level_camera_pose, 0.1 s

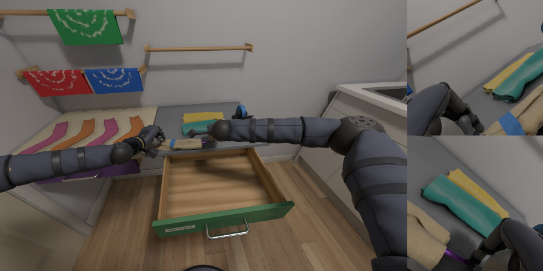R 38 434 493, 1 98 21, -10 -20 97, 0, tips 15 39 125, 17 50 125, 6 45 63, -10 43 56, -22 42 51. L -192 417 490, 23 81 55, -18 58 -79, 0, tips 21 -44 81, 17 -48 125, 7 -43 75, -10 -40 66, -22 -39 60. Base. Head 0 39. Camera 1258, 0 63 78, 100 0 0
R510609373501598521490480597000t500500500i500500500m500500500r500500500l500500500 L452604373523581555482558421000t500500500i500500500m500500500r500500500l500500500 B500500500 E500500

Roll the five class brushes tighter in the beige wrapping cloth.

Rt503516494i501492497l501500500 L452605373523581555482559421000t500500501
